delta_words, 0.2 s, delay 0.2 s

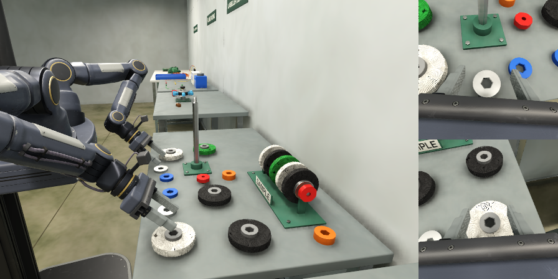R -93 384 547, 76 65 3, 4 0 -100, 62. L -200 409 977, 75 66 -5, -7 0 -100, 76. Base. Camera 467, 0 32 95, 100 0 0

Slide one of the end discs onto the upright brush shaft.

R right 0 L down 16 cw 4 B500500500
